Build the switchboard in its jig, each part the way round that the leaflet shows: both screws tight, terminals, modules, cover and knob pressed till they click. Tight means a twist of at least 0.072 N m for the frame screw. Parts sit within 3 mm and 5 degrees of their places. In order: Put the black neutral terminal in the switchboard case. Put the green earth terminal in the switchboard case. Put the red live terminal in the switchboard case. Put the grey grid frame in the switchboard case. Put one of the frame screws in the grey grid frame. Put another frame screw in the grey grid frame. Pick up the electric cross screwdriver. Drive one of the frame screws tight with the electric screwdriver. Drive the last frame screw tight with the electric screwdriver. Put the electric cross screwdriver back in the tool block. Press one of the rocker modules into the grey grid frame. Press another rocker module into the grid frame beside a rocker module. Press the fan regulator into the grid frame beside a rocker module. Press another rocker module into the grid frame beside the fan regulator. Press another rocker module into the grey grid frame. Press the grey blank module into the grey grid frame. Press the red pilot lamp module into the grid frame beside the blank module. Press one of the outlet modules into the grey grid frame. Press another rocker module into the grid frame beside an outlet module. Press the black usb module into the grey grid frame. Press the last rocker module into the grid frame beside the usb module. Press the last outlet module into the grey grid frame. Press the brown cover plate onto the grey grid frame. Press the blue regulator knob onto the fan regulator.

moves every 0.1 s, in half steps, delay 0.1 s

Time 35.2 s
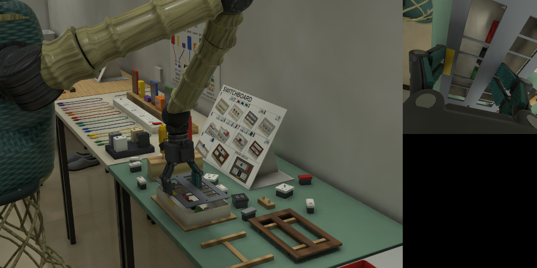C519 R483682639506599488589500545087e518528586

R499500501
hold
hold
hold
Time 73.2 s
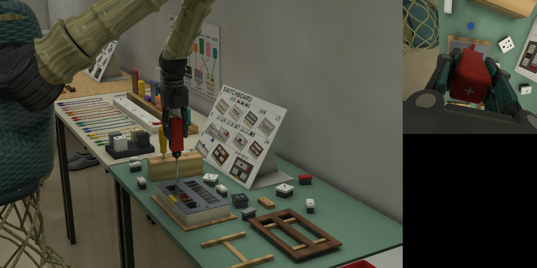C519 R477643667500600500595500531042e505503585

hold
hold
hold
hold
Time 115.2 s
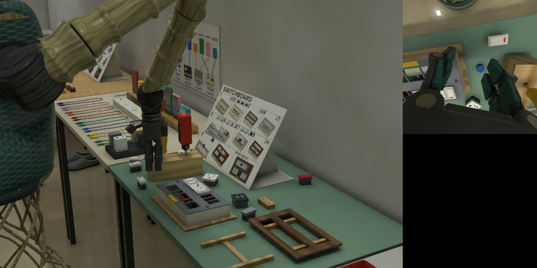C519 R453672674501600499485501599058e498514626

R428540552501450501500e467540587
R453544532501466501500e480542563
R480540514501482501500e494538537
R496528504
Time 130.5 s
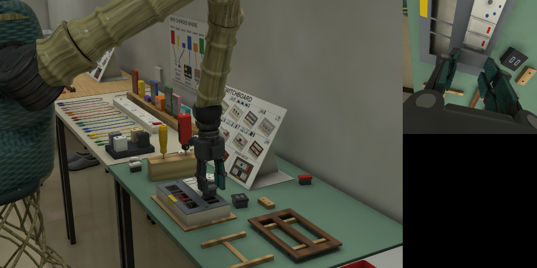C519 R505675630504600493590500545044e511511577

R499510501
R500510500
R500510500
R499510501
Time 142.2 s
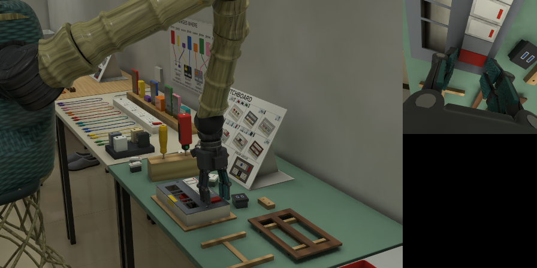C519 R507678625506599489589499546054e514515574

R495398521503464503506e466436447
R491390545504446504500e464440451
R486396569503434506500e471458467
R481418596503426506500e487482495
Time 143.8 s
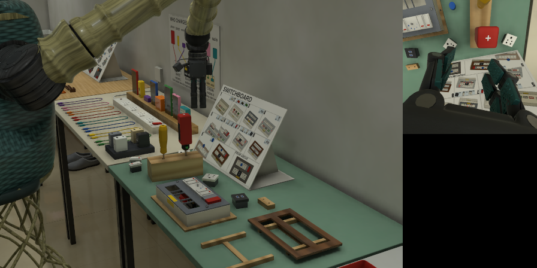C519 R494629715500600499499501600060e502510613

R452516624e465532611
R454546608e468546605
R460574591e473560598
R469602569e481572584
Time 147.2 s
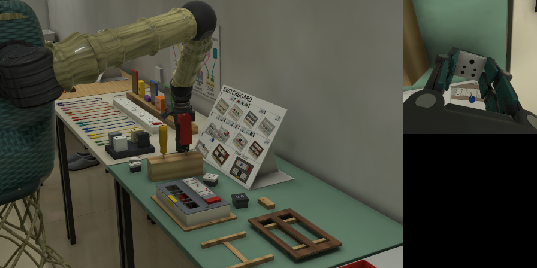C519 R478679746500600500500500600046e495547651

R395462446e482434495
R384482440e473442507
R381496437e467450515
R383504427e463456519
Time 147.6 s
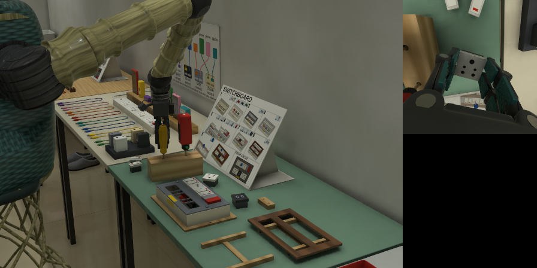C519 R455672734500600501500499600046e490533652

R391506416499502501500e461456518
R403506405499512501500e459452515
R417506396499524501500e469460508
R436504398499542501500e473464504
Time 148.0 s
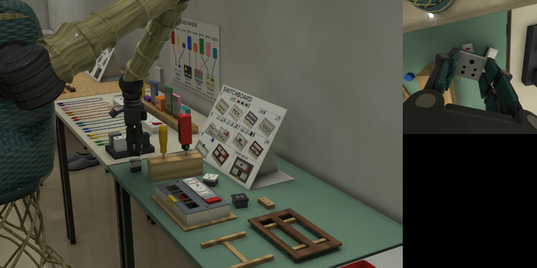C519 R433673715500600501506499600046e481523655

R450504401499556501500e466458505
R459504406499560501500e460458508
R469502413499562501500
R476500417499562501500
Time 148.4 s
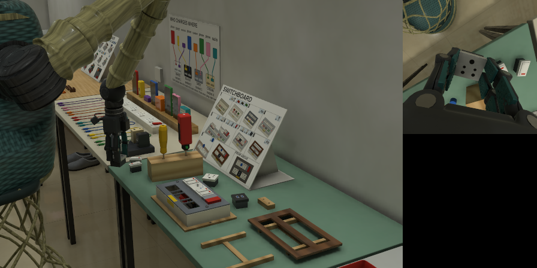C519 R422674694500600501545499589046e472513656

R485502415499564501500e512494486
R492500414499566501500e546516470
R502500412499570501500e560522462
R517498408499578501500e576526441
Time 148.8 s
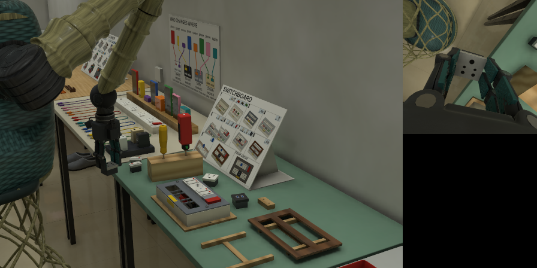C519 R420674676500600501582500557046e479514651

R534494406497588500500e601532411
R565490421497594500500e604526386
R593488441500594500500
R610488464500594500500
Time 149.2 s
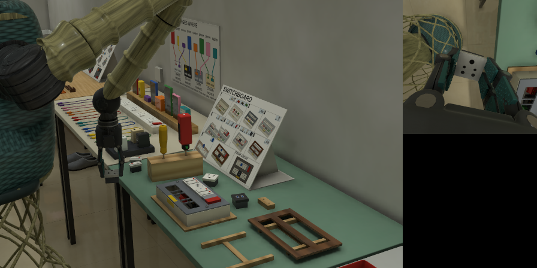C519 R430672658499600500600501494046e501519627

R616486485499592499500
R623486498497590500500
R629488504499586499500e532496386
R616500502499570499500e526506411
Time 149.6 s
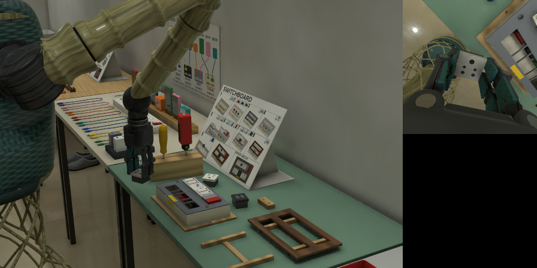C519 R456669654499600500573501432046e512519599

R595512501499552499500e520514442
R559520504500534497500
R527528505500516497500
R506522503500506497500
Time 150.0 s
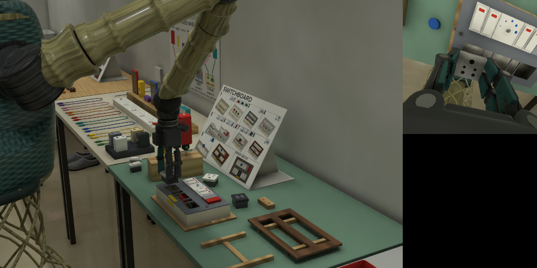C519 R473673654499600500545500411046e515523591

hold
hold
hold
R500502503
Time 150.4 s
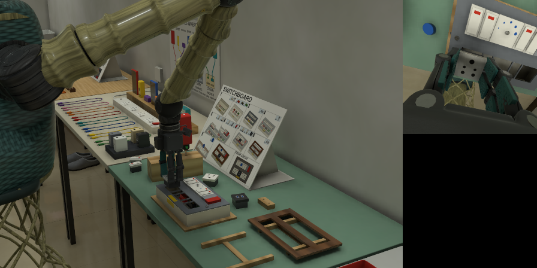C519 R474675654500600500544500410046e515523592

R500506503500498500500
R501510501
R500510500
R500510500
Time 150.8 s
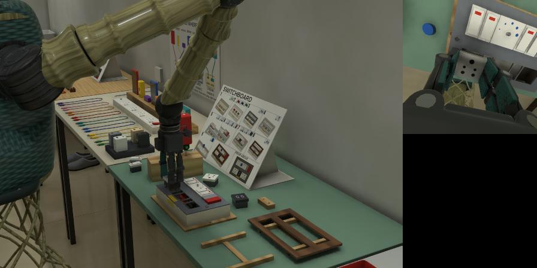C519 R474676655500600500545500411046e516525593

R497510500
R497512500
R499512501
R500510500
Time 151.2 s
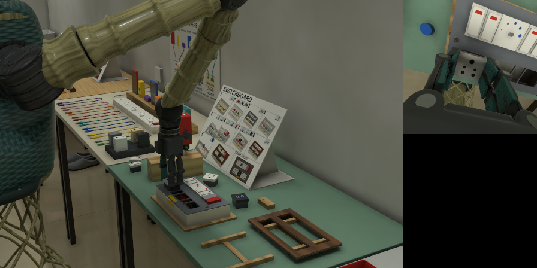C519 R474679654500600500545500411046e516527595

R500510500
R499510501
R499510501
R500510500
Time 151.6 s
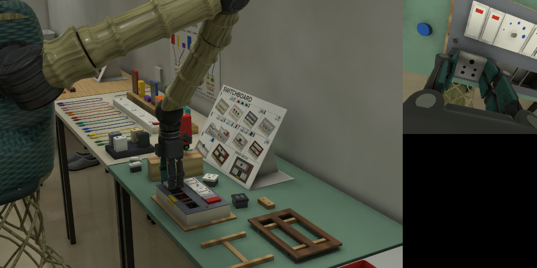C519 R474681655500600500545500411046e517528596

R500512500
R499512501
R499514501e507516499
R499518501e509520497
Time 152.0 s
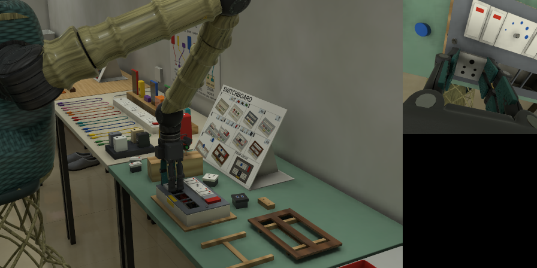C519 R474683654501600500545500411046e517530596

R500522500e506520506
R501500501
R500500500
hold
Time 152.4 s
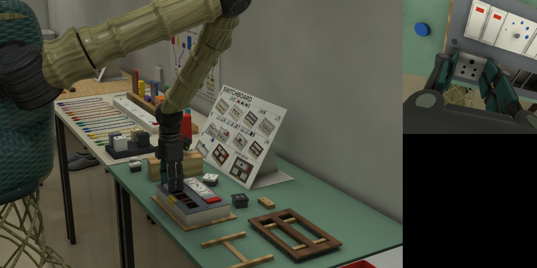C519 R474683655500600500545500411046e517530596

hold
hold
hold
R499500501500500500510
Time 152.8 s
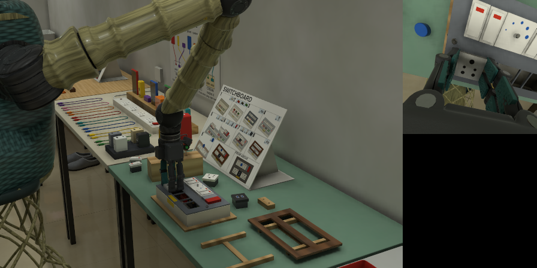C519 R474683655500600500545500411046e517530596

R499500501500500503508
hold
R500500500500500500500
R500498500
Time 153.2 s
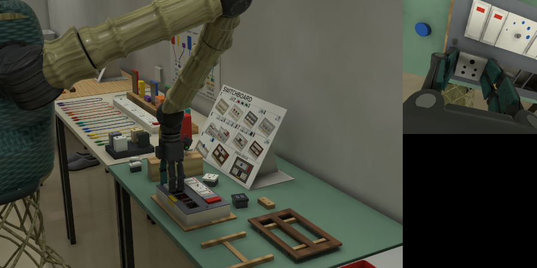C519 R474683655499600500545500411054e517530596

R499484501
R496468504500500500504
R478458524e487472507
R458458549e481476538
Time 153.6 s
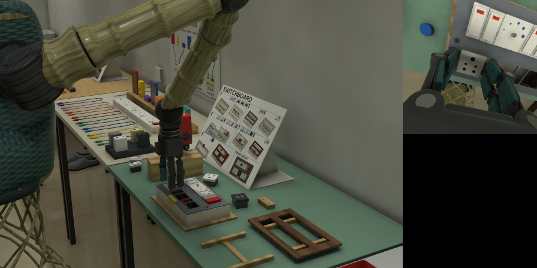C519 R472677657500600500545501411058e515526596

R438466577e473484576
R423476596500496500500e465494600
R417482604500482500500e460502608
R417486604500462500500e458508607
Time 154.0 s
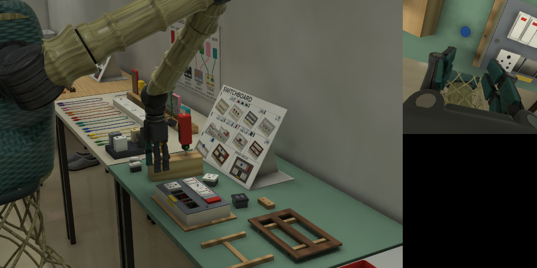C519 R457671676500600500550500413058e508523615

R420490604501442501500e458514601
R424494609501428501500e458522595
R437500616501422501500e462534587
R448506622501422501500e466546580
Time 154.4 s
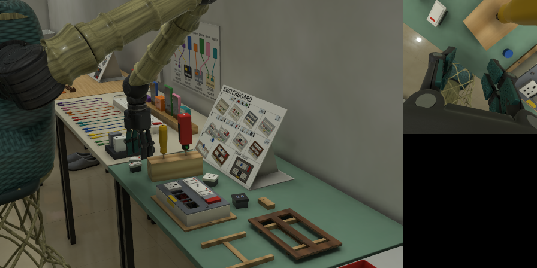C519 R441670700500600499585500448058e499528637

R465514625501426501500e472560574
R481522624501434501500e475564566
R491530612503454500500e475564560
R494538592503476500500e476560550
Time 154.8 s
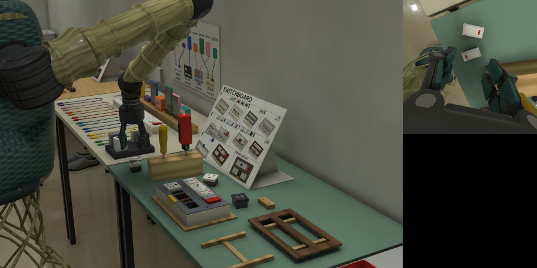C519 R435674726499600499600501493058e492541652

R499542557e482548536
R502540523e491532520
R504524504e497516508
hold
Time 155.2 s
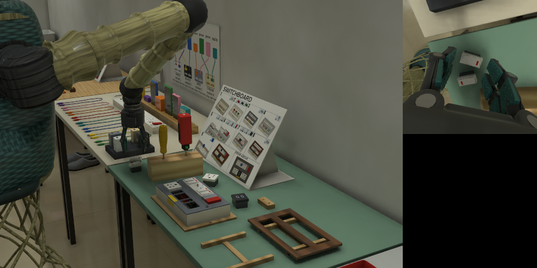C519 R435682734499600499600501497058e490549658

hold
hold
hold
hold
R501500499
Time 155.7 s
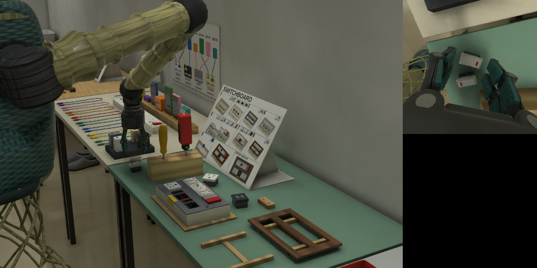C519 R435682734499600500600501496058e490549658

hold
R501500499
hold
hold
hold
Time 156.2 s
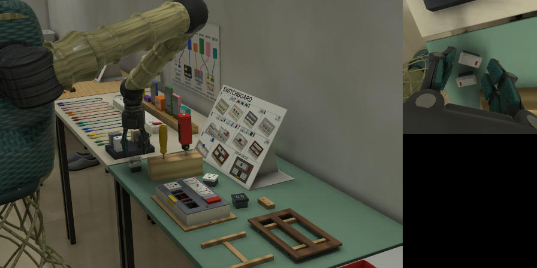C519 R436682733499600500600501496058e490549657

R499520501
R500538503500498497500
R500538503e494528514
R499526501501500499476e500522506
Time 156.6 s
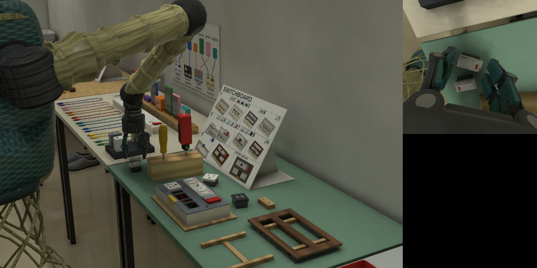C519 R436688734500600500600500497058e489553659

R500514497e500512503
R500504497500500500500e499502501
hold
R499500501
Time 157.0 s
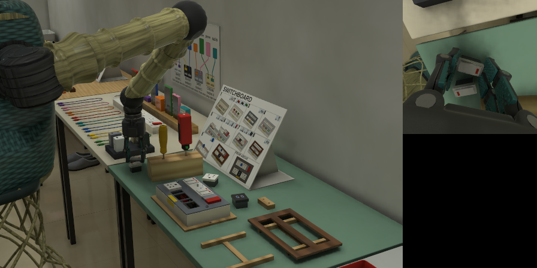C519 R436690733500600500600500497044e489554660

hold
hold
hold
R500480500
R500456497
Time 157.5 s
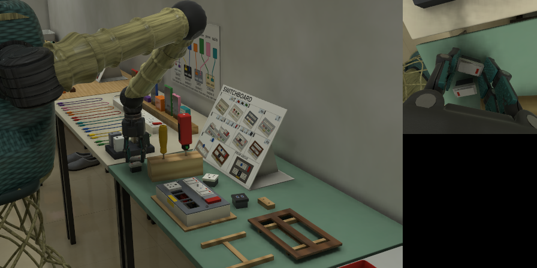C519 R436689733500600500600500497044e489553660

R502428482e513446471
R504414458e522432454
R510418424e531426437
R513436396499498501500e538432424
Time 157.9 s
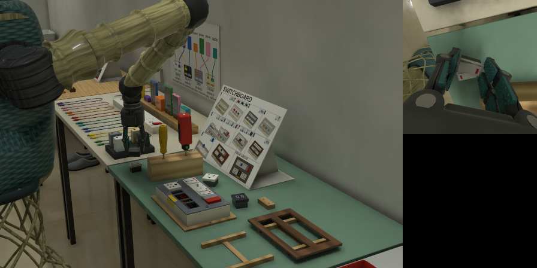C519 R436674727501600501600499497044e493539650

R517458379499488501500e540442417
R521474372497478500500e540450415
R529482369497470500500e544464408
R541484372497464500500e546468398
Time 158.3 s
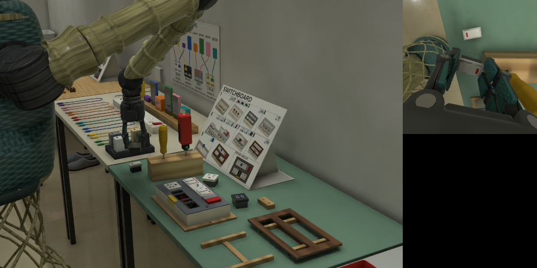C519 R440665701500600501600500508044e502527631

R556488379497462500500e546476389
R572490387497464500500e545480379
R583494393497468500500e544486372
R588502399499472499500e537492371
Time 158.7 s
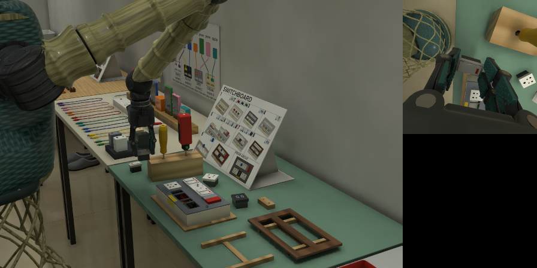C519 R453662676500600501594500535044e512523605

R590510400499482499500e529498372
R585516401e525506376
R574528412499498499500e520514397
R558538430e516522427
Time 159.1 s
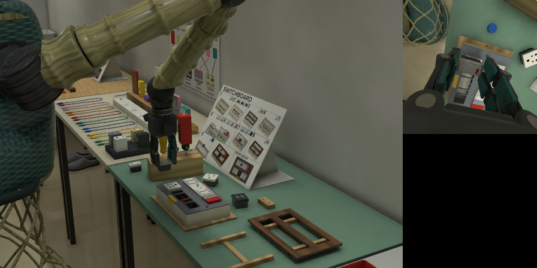C519 R472665654500600501590500545044e518524578

R533542460e512526469
R514540483e510526499
R503524497
R500508500
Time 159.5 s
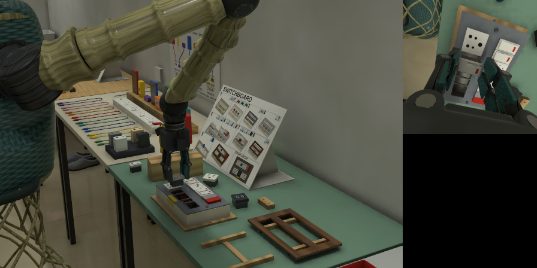C519 R478673647500600500589500545044e520529575

hold
hold
hold
hold
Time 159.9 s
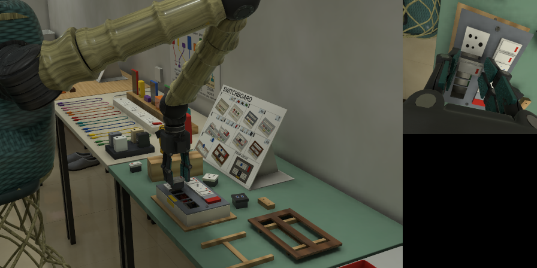C519 R478674646500600500589500545044e520529575

R497500503
R497500503
hold
hold
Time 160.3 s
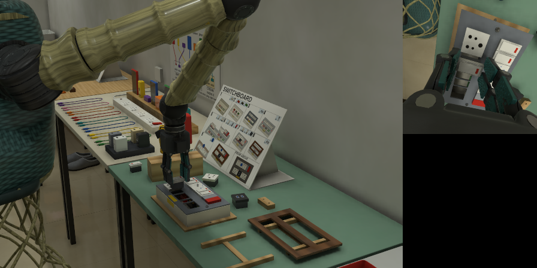C519 R478674647500600500589500545044e520529575

R499500501
R497504500
R497508500
R499510501
R500510500
